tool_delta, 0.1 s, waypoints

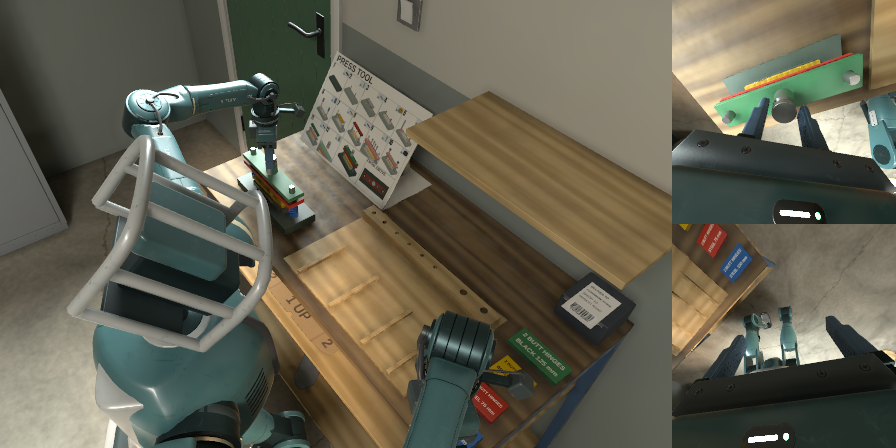R 137 718 322, 0 100 0, 14 0 -99, 110. L -173 894 1134, 0 100 0, 6 0 -100, 41. Base. Camera 1055, 0 71 70, 100 0 0

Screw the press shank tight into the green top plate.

R500500500 L501500500500500461500 B500500500
